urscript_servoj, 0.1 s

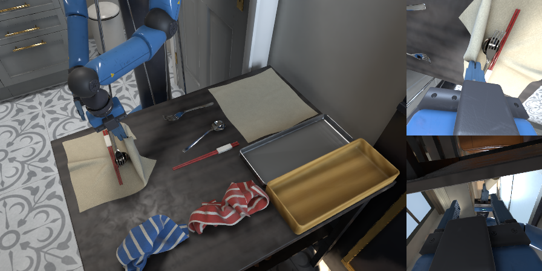R joints -5 -27 76 -35 47 -155, 354 -98 41, 87 50 0, -50 87 0, 70. L joints -28 21 76 -7 -108 56, 484 29 78, -10 18 -98, 49 -85 -21, 2. Torso joints 704. Base. Camera 1092 308 790, -65 -3 -76, -4 100 -1
servoj([-0.0835, -0.4759, 1.3229, -0.6100, 0.8266, -2.7009]) # right
rq_move(64) # right
servoj([-0.4899, 0.3661, 1.3341, -0.1189, -1.8779, 0.9840]) # left
rq_move(250) # left
set_torso([0.704])
set_base([0.000, 0.000, 0.0000])

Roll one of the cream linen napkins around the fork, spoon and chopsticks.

servoj([-0.5126, 0.4253, 1.2351, -0.1367, -1.8730, 1.0059]) # left
rq_move(255) # left
set_base([0.000, 0.000, 0.0002])
